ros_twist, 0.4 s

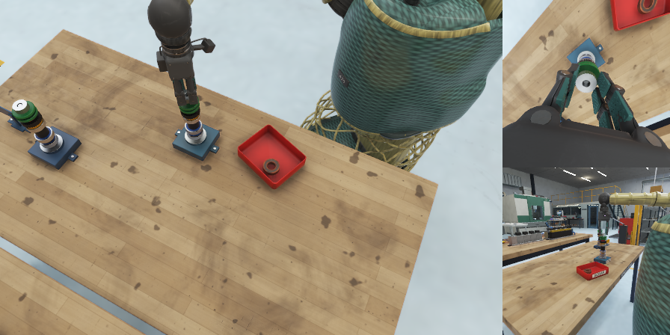R 700 0 231, 0 0 -100, 25 97 0, 34. Camera 805 639 966, -20 -44 -87, -92 39 1

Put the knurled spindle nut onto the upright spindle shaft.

twist: {linear: {x: 0.001, y: 0.000, z: -0.005}, angular: {x: 0.00, y: 0.00, z: -0.38}}
gripper: {position: 0.000}
